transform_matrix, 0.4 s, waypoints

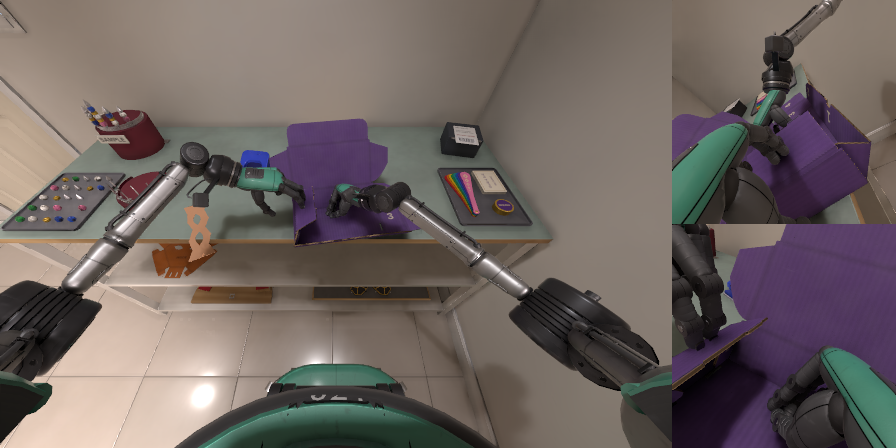R 557 14 799, -5 48 -88, 94 33 13, 0, tips 15 38 121, 23 47 125, 5 45 121, -10 42 61, -22 40 55. L 516 131 865, 3 -31 -95, -14 94 -31, 68, tips 15 -6 124, 24 -90 125, 7 -87 125, -10 -40 66, -21 -39 59. Base. Head 0 46. Camera 125 0 1301, 61 0 -79, 0 -100 0
right matrix: -0.351 0.935 -0.045 0.557 0.814 0.329 0.479 0.014 0.463 0.132 -0.876 0.799; gripper: 0.000; thumb: 0.015 0.038 0.121; index: 0.023 0.047 0.125; middle: 0.005 0.045 0.121; ring: -0.010 0.042 0.061; little: -0.022 0.040 0.055
left matrix: -0.990 -0.135 0.035 0.516 -0.139 0.940 -0.312 0.131 0.010 -0.314 -0.949 0.865; gripper: 0.068; thumb: 0.015 -0.006 0.124; index: 0.024 -0.090 0.125; middle: 0.007 -0.087 0.125; ring: -0.010 -0.040 0.066; little: -0.021 -0.039 0.059
base: 0.000 0.000 0.000
head: 0.001 0.802

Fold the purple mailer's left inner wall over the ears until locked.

right matrix: -0.343 0.937 -0.063 0.553 0.816 0.331 0.473 0.014 0.465 0.111 -0.879 0.782; thumb: 0.015 0.040 0.121; index: 0.024 0.048 0.124; middle: 0.005 0.050 0.126; ring: -0.010 0.041 0.060; little: -0.021 0.041 0.055
left matrix: -0.989 -0.141 0.033 0.518 -0.144 0.942 -0.303 0.129 0.012 -0.305 -0.952 0.857; gripper: 0.066; thumb: 0.015 -0.005 0.124; index: 0.023 -0.086 0.126; middle: 0.006 -0.088 0.125; little: -0.022 -0.038 0.060
head: 0.001 0.801
